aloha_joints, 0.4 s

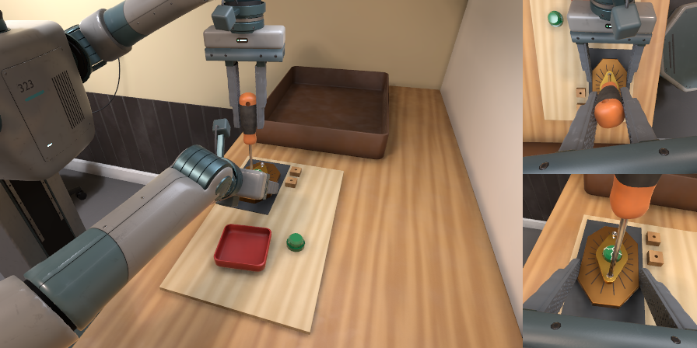R joints 76 50 -79 115 -82 45 -21, 583 -67 829, 16 76 -63, 98 -20 0, 88. L joints 115 5 -93 80 -66 93 -17, 582 -70 986, 0 0 -100, -100 3 0, 33. Torso joints 522. Base. Camera 674 -622 1256, -10 81 -58, 99 11 -2
[2.002, 0.093, -1.632, 1.400, -1.147, 1.626, -0.297, 0.26, 1.335, 0.881, -1.377, 2.014, -1.431, 0.789, -0.359, 0.68, 0.522, 0.000, 0.000, 0.000]

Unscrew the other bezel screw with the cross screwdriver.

[2.096, 0.076, -1.786, 1.408, -1.027, 1.507, 0.709, 0.00, 1.334, 0.880, -1.376, 2.014, -1.431, 0.788, -0.359, 0.61, 0.522, 0.000, 0.000, 0.000]
